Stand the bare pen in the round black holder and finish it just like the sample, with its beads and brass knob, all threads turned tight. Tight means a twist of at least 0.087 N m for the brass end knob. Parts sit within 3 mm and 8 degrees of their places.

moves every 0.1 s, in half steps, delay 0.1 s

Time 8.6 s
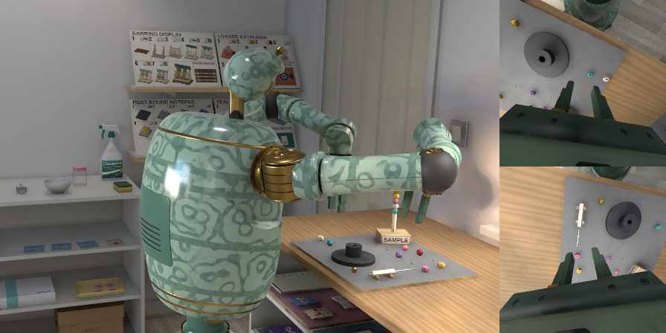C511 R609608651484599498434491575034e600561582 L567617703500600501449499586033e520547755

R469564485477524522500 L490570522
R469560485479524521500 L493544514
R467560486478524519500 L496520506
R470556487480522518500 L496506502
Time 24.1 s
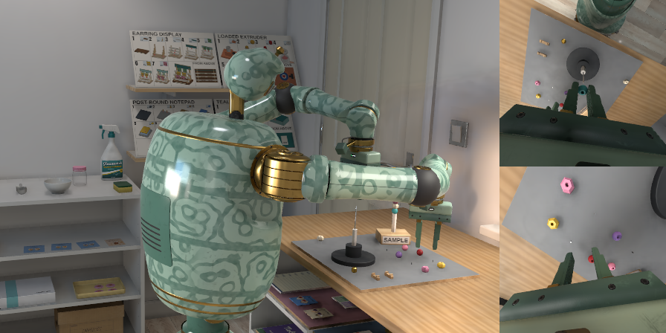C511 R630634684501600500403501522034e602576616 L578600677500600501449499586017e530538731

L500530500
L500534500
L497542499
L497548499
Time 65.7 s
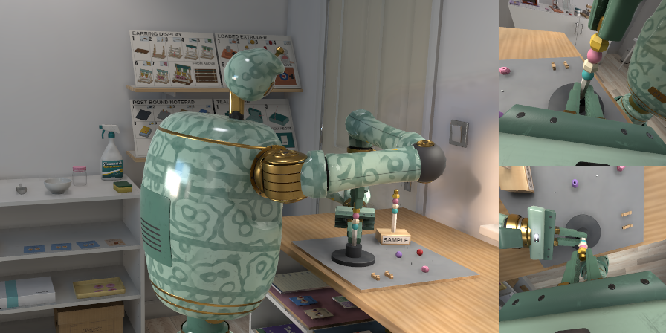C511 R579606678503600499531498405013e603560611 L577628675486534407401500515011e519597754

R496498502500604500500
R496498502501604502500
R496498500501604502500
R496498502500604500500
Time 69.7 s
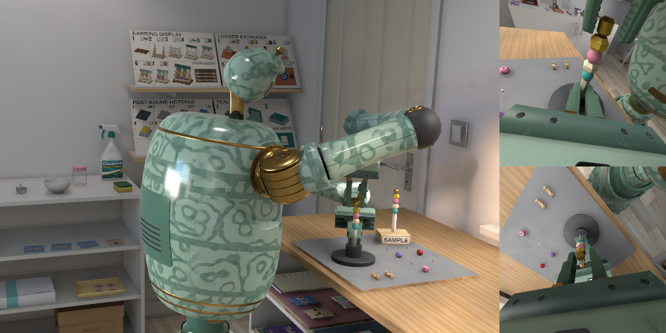C511 R578606678502600500400502508025e599543609 L577628676486534407401500515011e519597754

R499500498500396500500
R499500498500398500500
R500500500500398500500
R500500500500396500500
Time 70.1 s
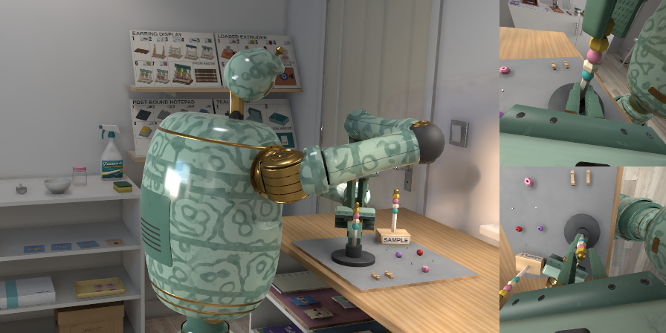C511 R578606678502600499417502445025e601551609 L577628676486534407401500515011e519597754

R501500497500398500500
R501500497502398499500
R499500498501396497500
R499500498499396498500
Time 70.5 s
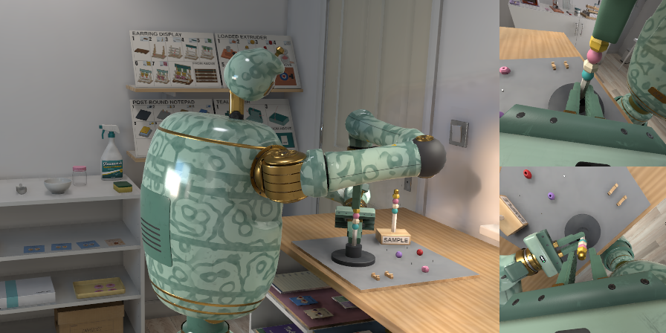C511 R578606678502600499487500401025e603559610 L577628676486534407401500515011e519597754

R500500500500396500500e502544510
R500500500500398500500
R499500498500420500500
R499500498500462500500
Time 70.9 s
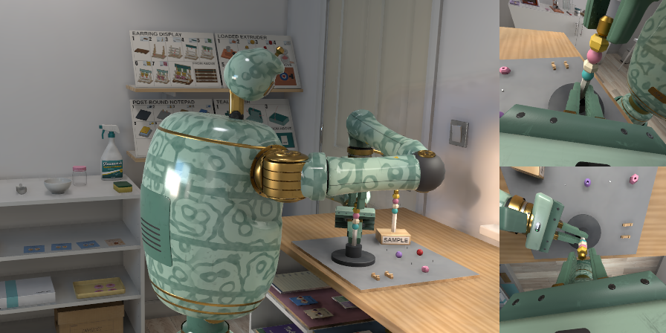C511 R578606678502600499561498420025e603568612 L577628676486534407401500515011e519597754

hold
R500500500500500500500
R500498500500500500475
hold
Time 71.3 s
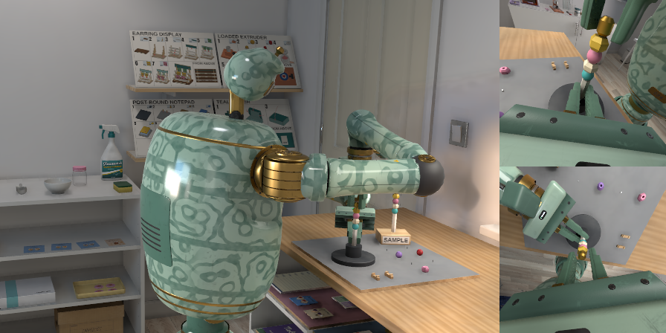C511 R578606678502600499573498432025e603569612 L577628676486534407401500515011e519597754

hold
hold
R500498500500524500500
R498498501500566500500e500478496
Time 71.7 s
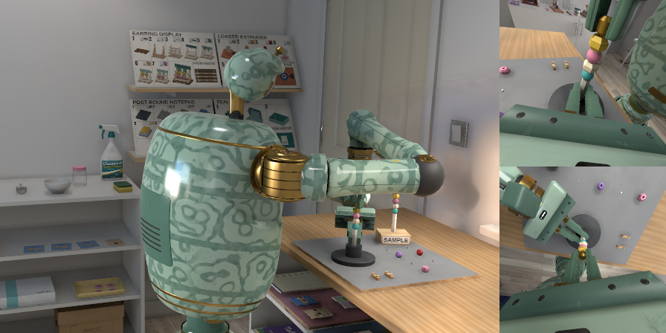C511 R578606678502600499573498432013e603569612 L577628676486534407401500515011e519597754

R498498501499596498500
R498498501499604498500
R498498501500604500500
R497498499500604500500e497466493
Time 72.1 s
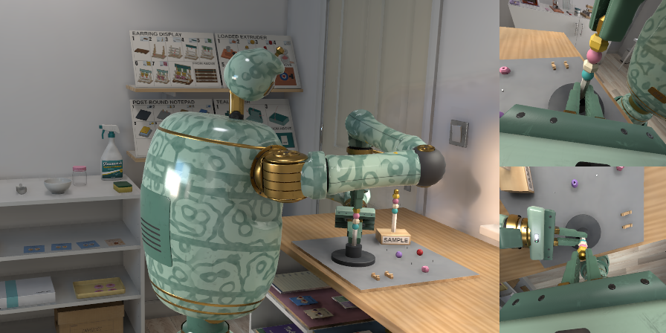C511 R578606678503600499521498402013e603562611 L577628676486534407401500515011e519597754

R497498499500604500500
R498498501501606502500
R498498501501606502500
R497498499500604500500
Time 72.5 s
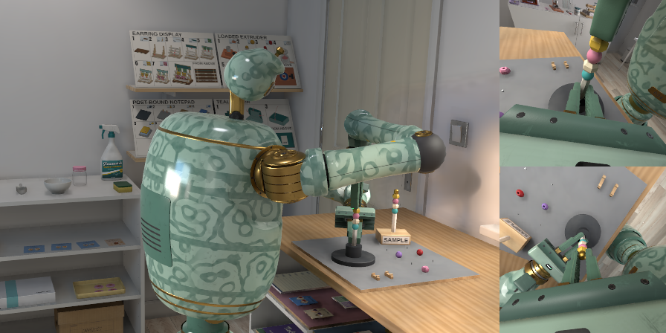C511 R578606678503600499445501416013e602554610 L577628676486535407401500515011e519597754

R497498499500604500500
R496498500499606503500
R496498500499606503500
R496498500498604501500
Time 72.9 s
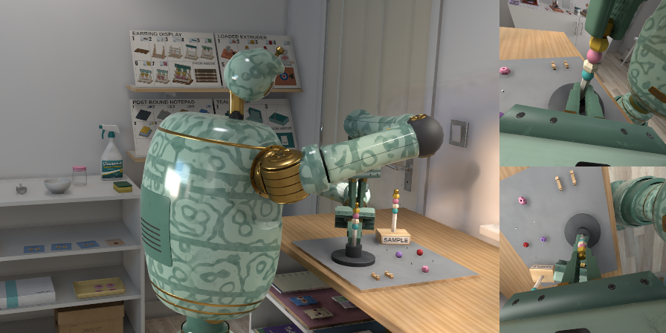C511 R579606678503600500405503469013e599545609 L577628675486535407401500515011e519597755

R496498500499604503500
R494498501501606502500
R494498501501606502500
R494498501499606503500
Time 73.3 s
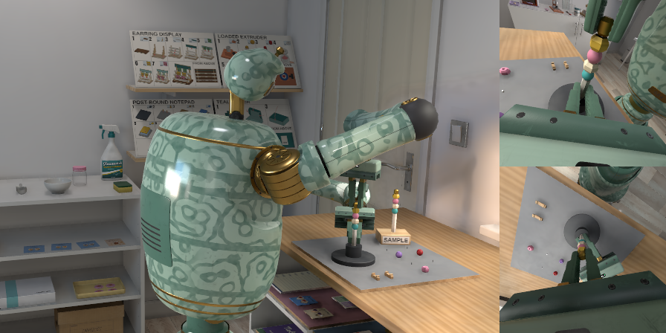C511 R579606678504600499416503554013e595536610 L577628676486534407401501515011e519597755

R494500501500606504500
R492500501502606504500e478466505
R492500501501604502500
R492500501501604502500
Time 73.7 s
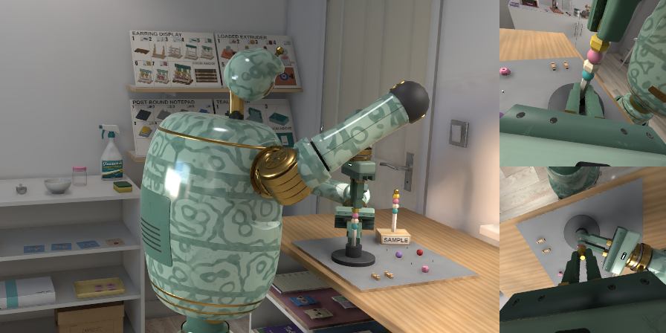C511 R579606678503600499479502598013e590527611 L577628676486534407401501515011e519597755

R493500503501606502500
R493500503501606502500
R493500503501580502500
R493500503501540502500
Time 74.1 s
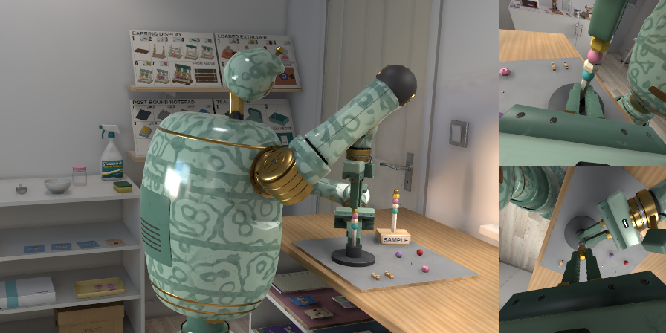C511 R579606678504600499546500589013e583518614 L577628676486533407401502515011e519598755

hold
hold
R495500502501498502512
hold
